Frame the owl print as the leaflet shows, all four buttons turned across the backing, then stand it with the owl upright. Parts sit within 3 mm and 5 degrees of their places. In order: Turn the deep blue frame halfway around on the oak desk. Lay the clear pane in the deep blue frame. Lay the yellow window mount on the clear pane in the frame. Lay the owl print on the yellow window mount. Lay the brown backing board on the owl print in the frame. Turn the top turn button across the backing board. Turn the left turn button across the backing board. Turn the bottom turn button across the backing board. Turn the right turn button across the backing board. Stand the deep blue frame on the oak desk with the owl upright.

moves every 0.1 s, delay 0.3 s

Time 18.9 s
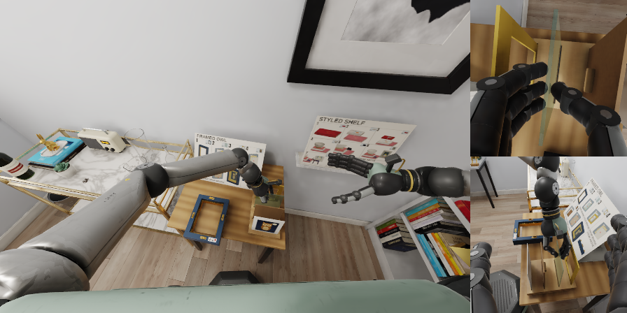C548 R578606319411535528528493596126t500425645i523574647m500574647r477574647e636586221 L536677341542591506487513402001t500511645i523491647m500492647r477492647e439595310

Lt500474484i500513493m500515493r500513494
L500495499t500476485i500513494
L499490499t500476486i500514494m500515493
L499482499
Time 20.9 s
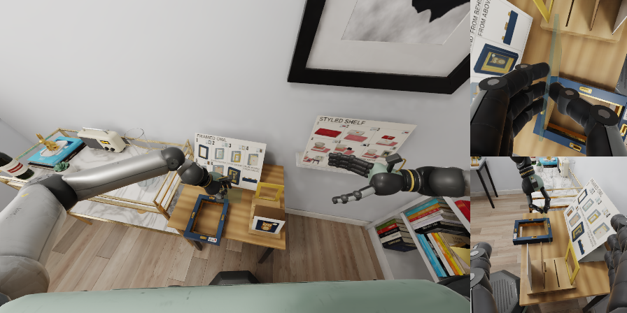C548 R578606319411535528528493596126t500425645i523574647m500574647r477574647e637586221 L482661338540587529505529405000t500508644i523492647m500493647r477493646e384588291

L472506500502498499500
L479505503
L487503501500500500500
L494500500t500478488i500515493
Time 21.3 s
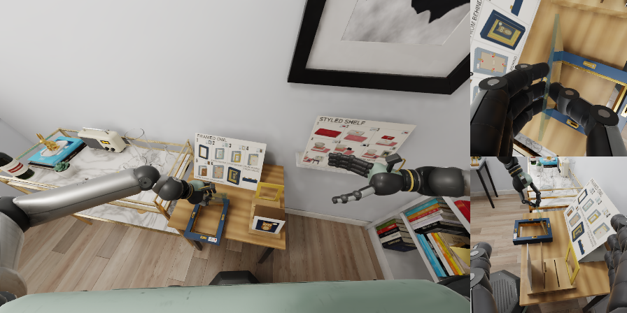C548 R578606319411535528528493596126t500425645i523574647m500574647r477574647e637586222 L465664335538585537511536407000t500508644i523492647m500493647r477493646e372586277

hold
hold
L498502498501500499500
L497505498502501498500
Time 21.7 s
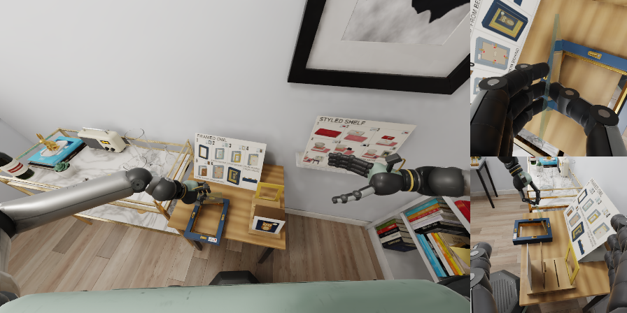C548 R578606319411535528528493596126t500425645i523574647m500574647r477574647e637586222 L463664336538585537511536407000t500508644i523492647m500493647r477493646e370586275

L497508498
L498510498501501499500
L499510500
L499509502500502499500
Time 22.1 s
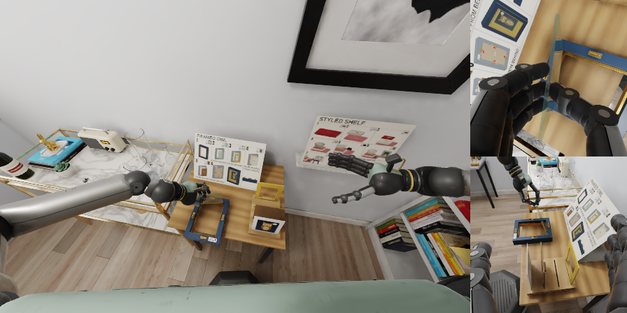C548 R578606319411535528528493596126t500425645i523574647m500574647r477574647e637586222 L462667335540584538511537408000t500508644i523492647m500493647r477493646e369586273

L499505505500506499500m500517491
L498502508501510500500
L497500510501512500500
L497499510500512500500t500483492i500511495m500513494r500510496
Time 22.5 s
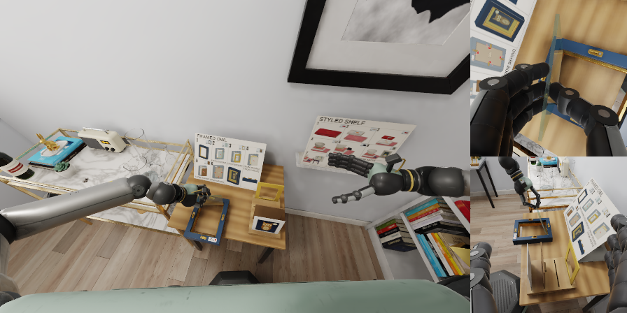C548 R578606319411535528528493596126t500425645i523574647m500574647r477574647e637586222 L462671337543583535505537407000t500508644i523492647m500493647r477493646e370588273

L498499508500510500500t500494497i500504498m500505498r500504498
L499500505500507500500t500501500i500499500m500499500r500499500
L499500502
Lt500501500m500499500r500499500
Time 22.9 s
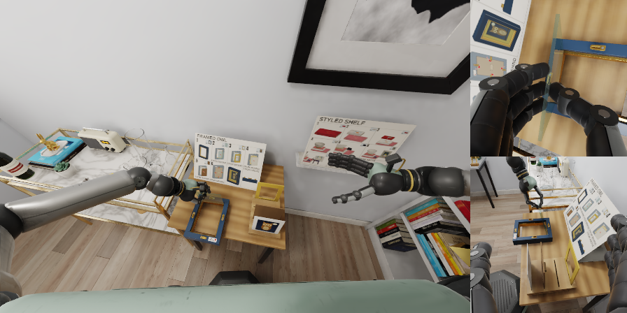C548 R578606319411535528528493596126t500425645i523574647m500574647r477574647e637586222 L461671341548583529490537408000t500509644i523492647m500493647r477493646e371587276

Lt500501500i500500499r500499500
Lt500503500i500498500m500497500r500497500
Lt500506500i500494499m500494499r500495500
L499499499t500508500i500494500r500495500
Lt500505501i500496500r500496500
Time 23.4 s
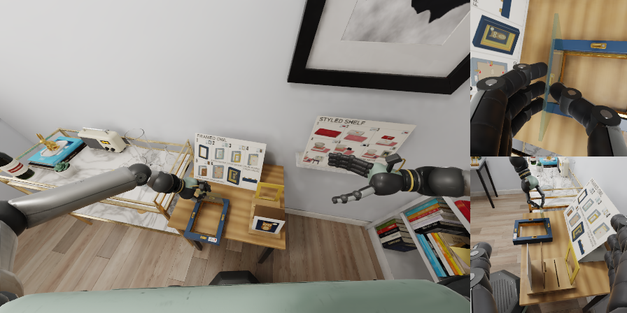C548 R578606319411535528528493596126t500425645i523574647m500574647r477574647e637586222 L461671342548583527488537408003t500511644i523490647m500490647r477491646e372587277

hold
hold
L498502493500500501500t500502500i500498500m500498500r500497500
L497505486499500502500t500502500
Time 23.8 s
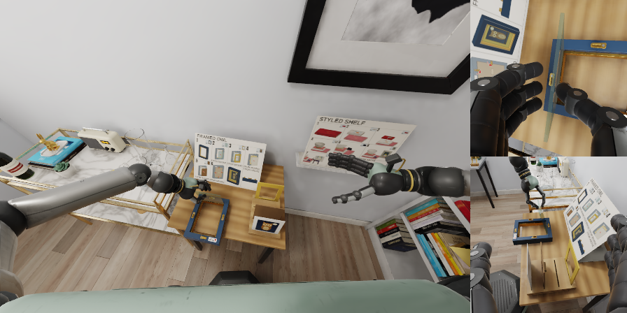C548 R578606319411535528528493596126t500425645i523574647m500574647r477574647e637586222 L461671342548583527488537408015t500518645i523485647m500485646r477485646e372587277

L495509478498500504500t500506500i500495500m500495500r500494500e497498497
L495512473498500505500t500502500i500498500m500498500r500498500
L495515474498500505500t500505500i500496500m500495500r500496500
L495518475498500505500t500502500i500498500m500498500r500498500
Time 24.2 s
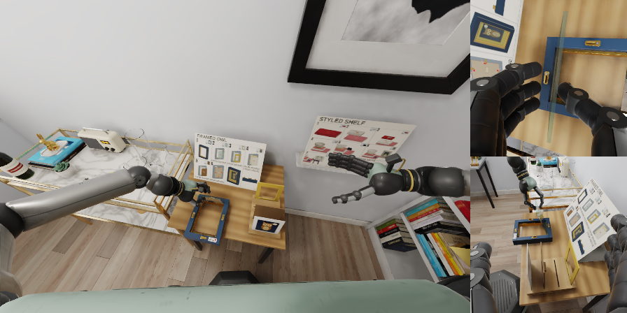C548 R578606319411535528528493596126t500425645i523574647m500574647r477574647e637586222 L460673336546585526487535407019t500520645i523483647m500483646r477483646e371586275

L496519478498500505500t500505500i500495500m500495500r500495500
L496520479497500505500t500503500i500498500m500498500r500498500
L497521480497500505500t500506500i500495500m500495500r500496500
L497521483498500505500t500504499i500498500m500498500r500498500
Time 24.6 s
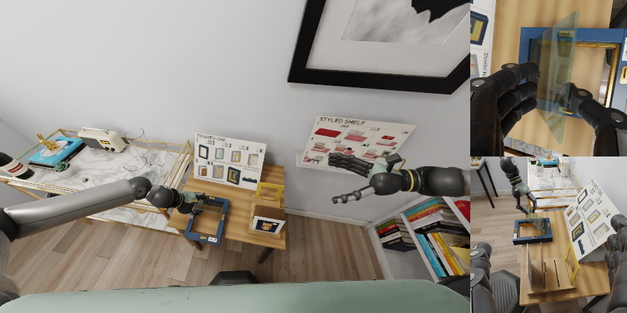C548 R578606319411535528528493596126t500425645i523574647m500574647r477574647e637586222 L458681326539589523484531406027t500524645i523479647m500479646r477479647e370588273

L498522485498500506500t500507499i500495500m500495500r500495500
L498522487498499506500t500504499i500498500m500498500r500498500
L498521490498499505500t500506500i500495500m500495500r500495500
L499518493498500505500t500509500i500493500m500493500r500493500e510507509
